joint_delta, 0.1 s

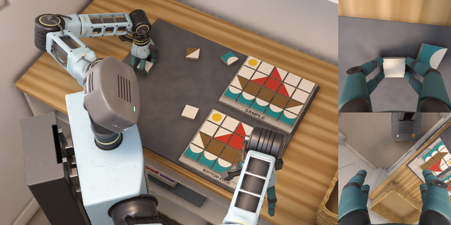R joints -28 135 56 114 -48 89 146, 371 -175 335, 0 0 -100, 0 100 0, 112, tips 19 -66 131, 19 66 131, -19 66 131, -19 -66 131. L joints 95 124 -115 116 -102 73 43, 226 533 25, 0 0 -100, 66 75 0, 41, tips 18 28 131, 19 -30 131, -19 -29 131, -19 28 131. Torso joints 695. Base. Camera 76 -668 1509, 10 54 -83, 97 -24 -4

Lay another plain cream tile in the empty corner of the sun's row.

R500500500500500501500500 L507506519513504526503485t500488497i500519495m500520495r500481495 B500500500
